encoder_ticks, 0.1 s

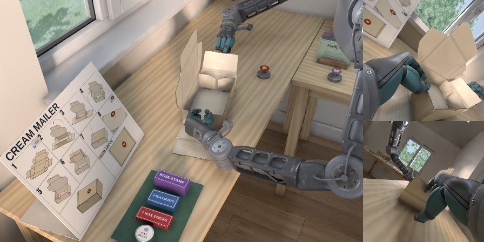R joints 12 59 -40 89 147 -63 -110, 411 -226 83, 5 67 -74, 8 74 67, 46, tips 15 5 124, 15 89 125, 6 44 74, -10 40 66. L joints -1 35 -30 92 135 -29 -30, 456 87 63, -4 -98 -19, -100 5 -4, 4, tips 18 -31 123, 18 -56 122, 6 -44 73, -10 -40 65. Torso joints 370. Base. Camera 319 1049 873, 16 -74 -66, -98 -19 -2
2180,2724,1598,3063,3718,1333,800,46,15,5,124,15,89,125,6,44,74,-10,40,66,2032,2445,1702,3091,3585,1714,1709,4,18,-31,123,18,-56,122,6,-44,73,-10,-40,65,370,0,0,2048

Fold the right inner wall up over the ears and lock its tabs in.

2150,2688,1642,3067,3703,1329,809,46,15,5,124,15,89,125,5,44,74,-10,40,67,2033,2442,1699,3085,3580,1716,1705,0,16,-36,122,17,-58,122,6,-44,70,-10,-40,62,371,0,0,2048
